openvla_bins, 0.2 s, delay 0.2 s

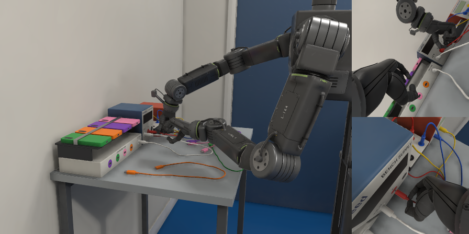R -75 72 1396, -44 86 -25, 15 34 93, 0, tips 12 31 90, 16 43 91, 5 38 54, -9 35 48, -18 34 44. L -40 69 1198, -75 57 32, 48 81 -33, 6, tips 15 -26 90, 15 -53 92, 6 -36 62, -8 -34 55, -18 -32 50. Base. Camera 1255, 1 -97 -24

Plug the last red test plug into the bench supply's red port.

127 128 128 128 128 128 0 128 128 128 128 128 128 128 128 128 128 128 128 128 128 128 128 128 128 128 128 128 20 128 128 128 128 128 128 128 128 128 128 128 128 128 128 128 128 128 128
